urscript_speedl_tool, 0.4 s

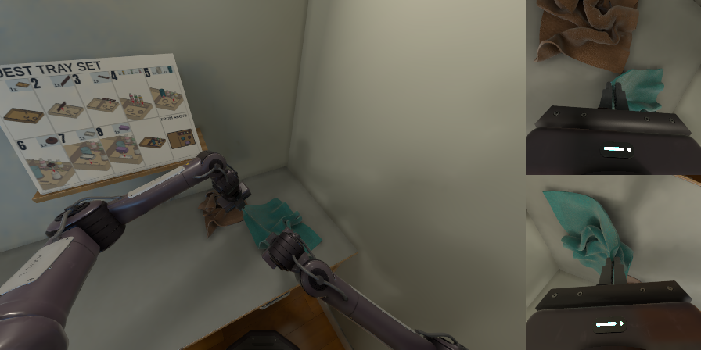R 47 587 274, -3 88 48, -70 32 -64, 3. L -90 585 433, 12 96 26, 78 -25 58, 4. Base. Head 0 43. Camera 1515, 0 68 73, 100 0 0

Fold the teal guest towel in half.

speedl(in_tool([0.007, -0.078, -0.086, 0.15, -0.20, -0.43]), a=5) # right
rq_move(255) # right
speedl(in_tool([0.060, -0.053, -0.108, -0.32, 0.17, -0.48]), a=5) # left
rq_move(255) # left
set_base([0.000, 0.000, 0.000])
set_head([0.00, 0.00])
